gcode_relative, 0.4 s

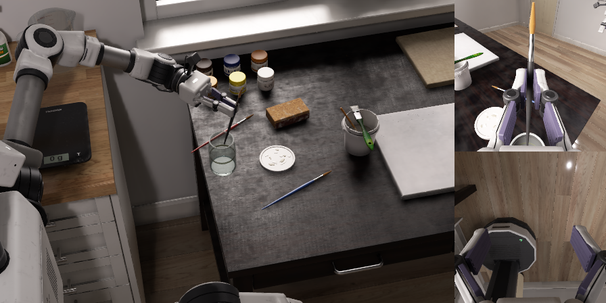R 680 -248 115, 0 0 -100, 0 -100 0, 96. L 577 491 236, 69 -71 -12, -72 -70 0, 8. Camera 354 -859 1493, 11 69 -72, 98 -19 -4

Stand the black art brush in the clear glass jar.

T2 G91 G1 X-10.7 Y11.1 Z-54.2 A0.0 B0.0 C0.0 S0.0
